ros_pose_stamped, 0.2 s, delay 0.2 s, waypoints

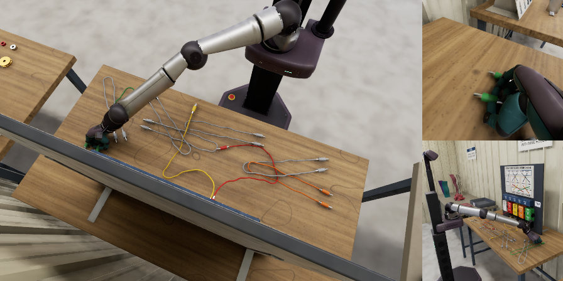R 696 -539 -3, 47 7 -88, 13 -99 -1, 2, tips 18 33 106, 18 58 108, 6 43 66, -10 40 59, -21 40 53. Base. Camera 837 43 998, -34 -14 -93, -39 92 0
pose: {position: {x: 0.6962, y: -0.5394, z: -0.0029}, orientation: {x: -0.968, y: -0.062, z: -0.242, w: 0.018}}
gripper: {position: 0.0025}
thumb: {thumb_x: 0.0178, thumb_y: 0.0333, thumb_z: 0.1062}
index: {index_x: 0.0182, index_y: 0.0582, index_z: 0.1083}
middle: {middle_x: 0.0064, middle_y: 0.0435, middle_z: 0.0664}
ring: {ring_x: -0.0095, ring_y: 0.0403, ring_z: 0.0588}
little: {little_x: -0.0210, little_y: 0.0396, little_z: 0.0533}
base: {forward: 0.0000, left: 0.0000, turn_left: 0.000}

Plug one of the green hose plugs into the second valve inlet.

pose: {position: {x: 0.6964, y: -0.5390, z: 0.0263}, orientation: {x: -0.968, y: -0.056, z: -0.242, w: 0.018}}
gripper: {position: 0.0000}
thumb: {thumb_x: 0.0178, thumb_y: 0.0413, thumb_z: 0.1022}
index: {index_x: 0.0202, index_y: 0.0482, index_z: 0.1033}
middle: {middle_x: 0.0064, middle_y: 0.0444, middle_z: 0.0637}
ring: {ring_x: -0.0096, ring_y: 0.0409, ring_z: 0.0577}
little: {little_x: -0.0210, little_y: 0.0407, little_z: 0.0516}
base: {forward: -0.0003, left: 0.0000, turn_left: 0.000}
